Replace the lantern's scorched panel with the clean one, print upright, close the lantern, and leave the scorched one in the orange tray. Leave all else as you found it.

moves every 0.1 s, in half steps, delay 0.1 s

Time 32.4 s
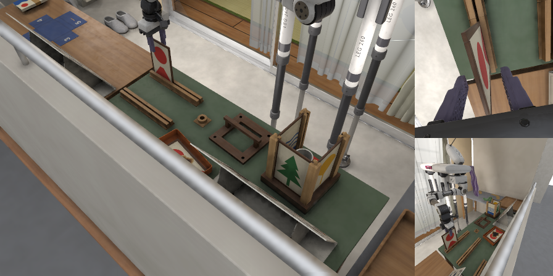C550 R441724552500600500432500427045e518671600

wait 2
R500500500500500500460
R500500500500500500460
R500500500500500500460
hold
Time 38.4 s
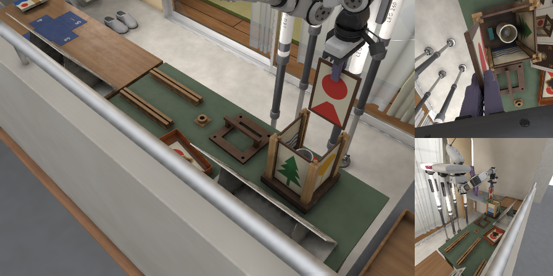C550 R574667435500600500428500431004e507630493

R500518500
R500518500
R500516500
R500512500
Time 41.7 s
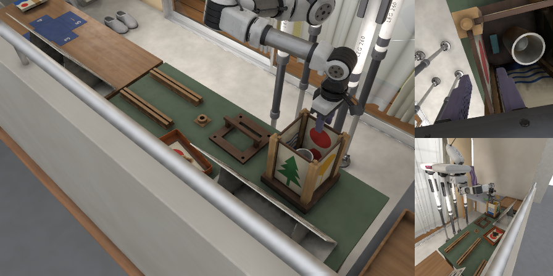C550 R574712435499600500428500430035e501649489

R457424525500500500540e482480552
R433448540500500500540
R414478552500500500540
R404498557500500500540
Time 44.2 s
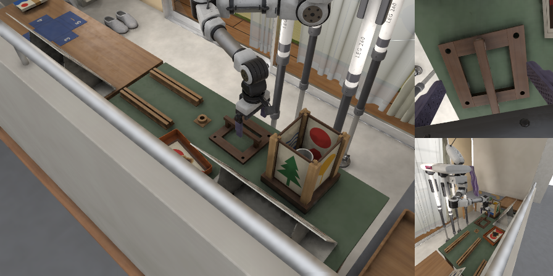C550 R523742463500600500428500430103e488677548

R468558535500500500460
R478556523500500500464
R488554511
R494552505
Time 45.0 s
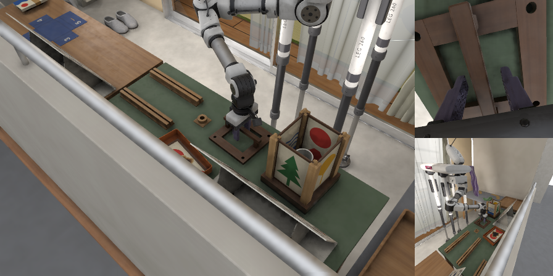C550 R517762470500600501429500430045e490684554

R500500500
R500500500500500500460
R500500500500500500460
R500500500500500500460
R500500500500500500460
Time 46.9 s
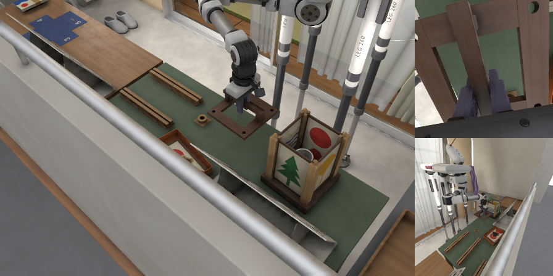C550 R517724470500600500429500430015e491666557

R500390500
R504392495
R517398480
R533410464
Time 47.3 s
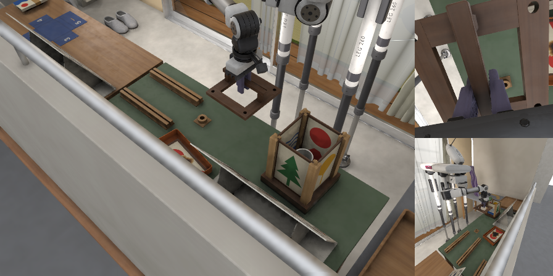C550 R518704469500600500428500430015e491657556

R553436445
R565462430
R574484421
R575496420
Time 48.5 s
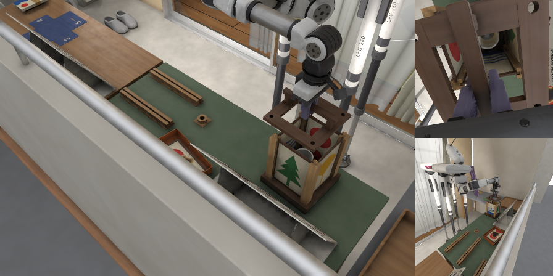C550 R559692426500600501428500430015e501638498

R511500487
hold
hold
hold
hold
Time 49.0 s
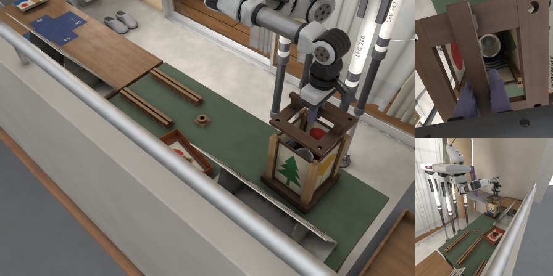C550 R562692424500600500428500430015e503638493

R500510500500502500500
R501522497
R501532497
R500534500
R500532500
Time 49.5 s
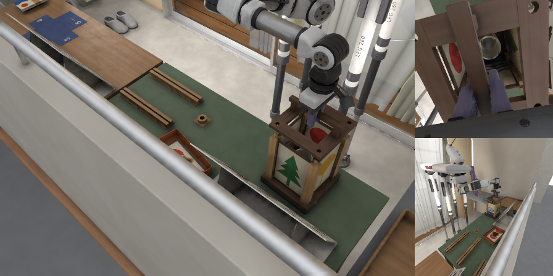C550 R562696423500600500428500431015e503640492

R500530500
R500528500
R500526500
R500522500
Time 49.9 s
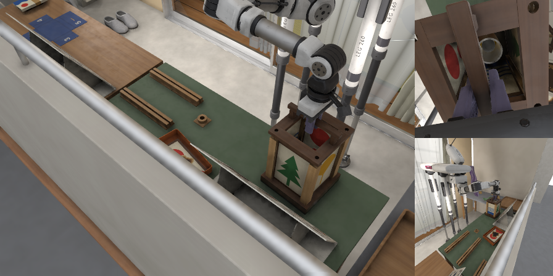C550 R562703423500600500428500431015e502642492

R500518500
R500510500
hold
R500504500
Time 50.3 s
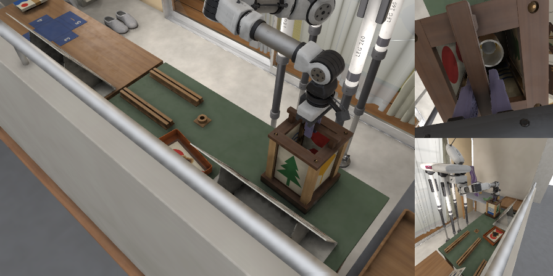C550 R562706423500600500428500431015e502644491

hold
R500504500500500500540
R500504500500500500540
R500504500500500500540
R500504500500500500540
R500502500499500498532
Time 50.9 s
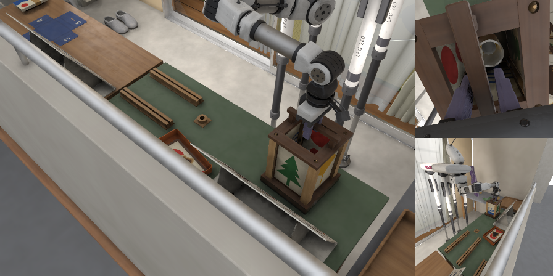C550 R562707423500600500428500431035e502644491

hold
hold
hold
R500498500
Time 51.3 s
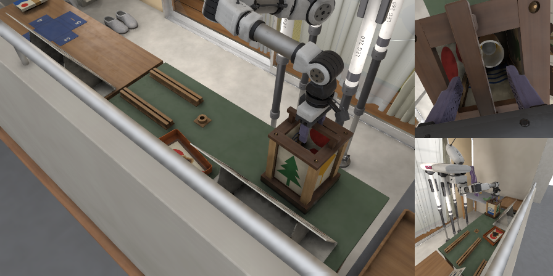C550 R562707423500600500428500431060e501644492

R500486500
R500472500
R500448500501500502500
R503430496
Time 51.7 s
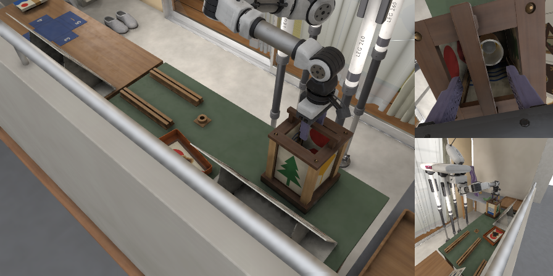C550 R562701423500600500428500431060e502642492

R515416485e517488480
R523414475502502499540e523502461
R532418465502502499540e533490456
R535426464500500500540
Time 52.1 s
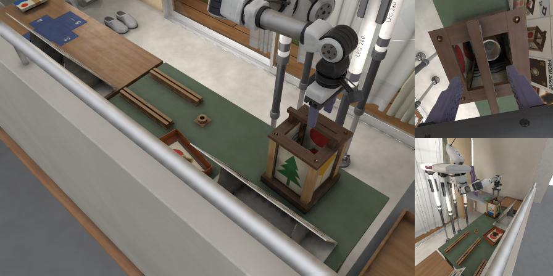C550 R566684419500600501427501431060e507639486

R528444472500498500540
R518464482500500500540
R506484490500500500533
R503496496
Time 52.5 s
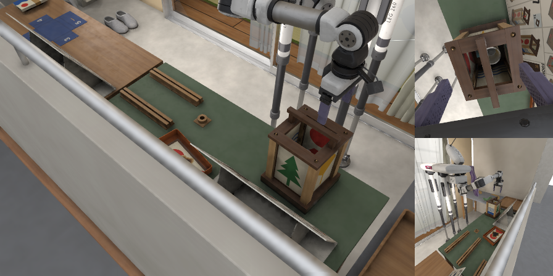C550 R570675414500600501427501431098e512635482

hold
hold
hold
hold
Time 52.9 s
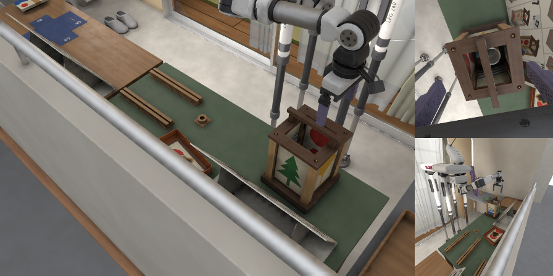C550 R570675414500600500428501431110e512635482

hold
hold
hold
hold
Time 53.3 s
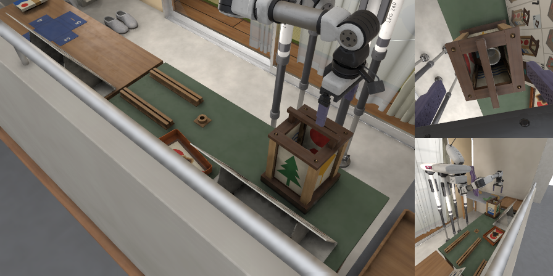C550 R570675414500600500428500431110e512635482

hold
hold
hold
hold
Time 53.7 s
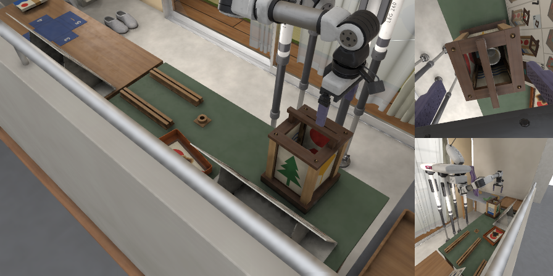C550 R570675414500600500428500431110e512635482

done
